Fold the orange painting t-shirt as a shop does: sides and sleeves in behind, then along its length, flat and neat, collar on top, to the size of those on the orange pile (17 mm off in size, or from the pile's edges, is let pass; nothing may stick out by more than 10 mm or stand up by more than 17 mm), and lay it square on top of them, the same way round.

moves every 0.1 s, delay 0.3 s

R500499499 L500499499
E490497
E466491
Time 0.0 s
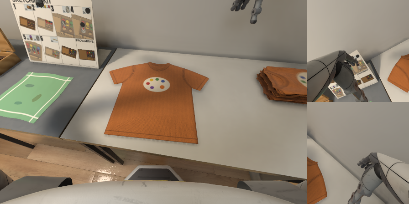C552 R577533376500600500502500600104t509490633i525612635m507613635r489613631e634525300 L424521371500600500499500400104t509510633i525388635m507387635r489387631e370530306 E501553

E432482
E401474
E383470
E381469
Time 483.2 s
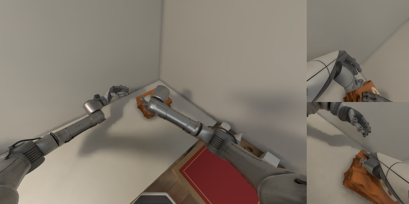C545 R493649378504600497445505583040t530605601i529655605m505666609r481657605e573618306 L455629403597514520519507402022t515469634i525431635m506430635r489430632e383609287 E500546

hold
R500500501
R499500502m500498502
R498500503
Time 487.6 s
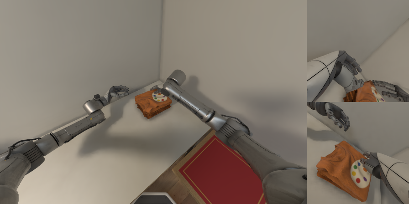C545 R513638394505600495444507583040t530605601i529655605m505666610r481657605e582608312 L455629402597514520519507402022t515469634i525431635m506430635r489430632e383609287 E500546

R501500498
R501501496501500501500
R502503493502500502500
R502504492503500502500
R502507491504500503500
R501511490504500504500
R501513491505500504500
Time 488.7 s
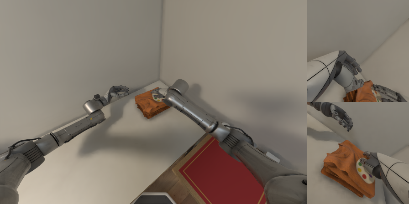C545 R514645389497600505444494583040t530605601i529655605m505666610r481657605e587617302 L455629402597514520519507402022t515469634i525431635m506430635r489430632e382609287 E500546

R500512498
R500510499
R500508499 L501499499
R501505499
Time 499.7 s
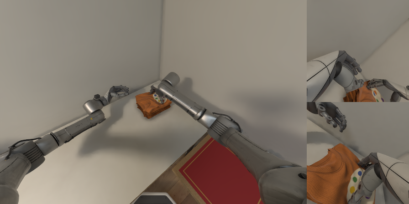C545 R505644405499600501444499583104t509490633i525613635m506614635r489613631e574607315 L455629403597514520519507402022t515469634i525431635m506430635r489430632e383609287 E500546

Rm500496501
R503501500
R504502500m500496502
R505502501
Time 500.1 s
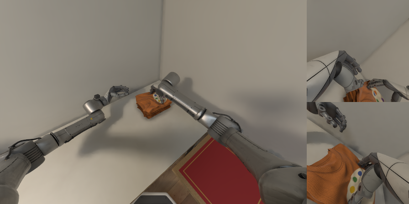C545 R505644405499600501444499583104t509490633i524612635m506613635r489613631e575607315 L455629403597514520519507402022t515469634i525431635m506430635r489430632e383609287 E500546

R506501501t500501500i500499500
R506502501t500502500m499496501
R505502501
R505502501t500502500i501500500
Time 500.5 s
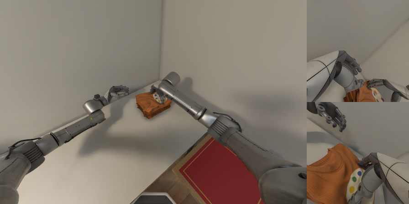C545 R506644405499600501444499583104t509490633i524612635m508613636r489613631e575607316 L455629403597514520519507402022t515469634i525431635m506430635r489430632e383609287 E500546

R505502501i500499500
R505501501t500502500i500497501m498496500
Ri500496501
Ri500495501m497497500
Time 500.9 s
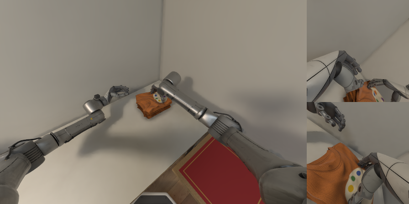C545 R507644406499600501443499582104t509492633i525612634m508612636r489613631e575606316 L455629403597514520519507402022t515469634i525431635m506430635r489430632e383609287 E500546

R503502499i499494502
Ri499494502m498499501
Ri499493502
Rm498499500
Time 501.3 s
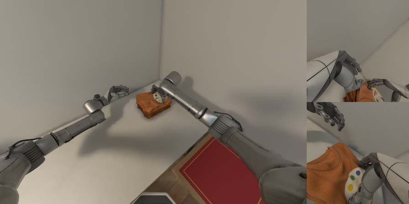C545 R508644406499600501444499583100t509493633i525609635m507611635r489613631e575606316 L455629403597514520519507402022t515469634i525431635m506430635r489430632e383609287 E500546

Rm498499500
Rm498500500
hold
hold
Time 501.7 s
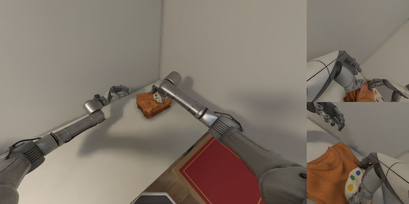C545 R508644406499600501444499583099t509493633i524605637m506612635r489613631e576606316 L455629403597514520519507402022t515469634i525431635m506430635r489430632e383609287 E500546

Rm498501500
Ri500497500
hold
hold
Ri500497501
Ri500496501
Rm499501500
Rm499501501
Ri500496501
hold
Ri500496501
Rm498502500
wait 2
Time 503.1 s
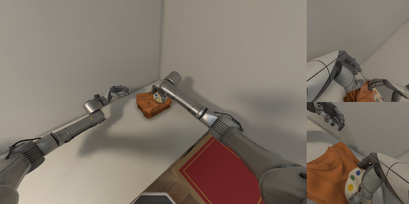C545 R508644406499600501444499583098t509493633i524604637m506612636r489613631e576606316 L455629403597514520519507402022t515469634i525431635m506430635r489430632e383609287 E500546

Ri499497500
R503501500m499502499
Ri500498500
hold
R502501499i500498501
hold
R502500499
R502498499
R502495500
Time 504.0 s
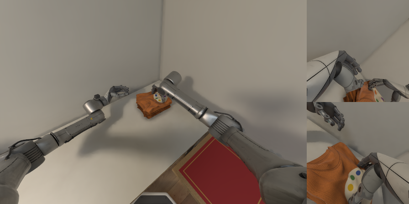C545 R508644406499600501444499583099t509493633i524603637m506613635r489613631e575606316 L455629403597514520519507402022t515469634i525431635m506430635r489430632e383609287 E500546

R502492499t500499501i500499500
R503488498t499497501i500500499m500500501
R503485498t500497500i500504499m500499501
R503483497i501509498m501499500
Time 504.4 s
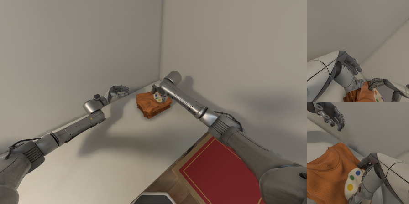C545 R508642406500600500444500583099t509493633i524602637m506614635r489613631e576605316 L455629402597514520519507402022t515469634i525431635m506430635r489430632e383609287 E500546

R505484496i501509498m501499500
R508484495
R511485494
R511487493i500501500
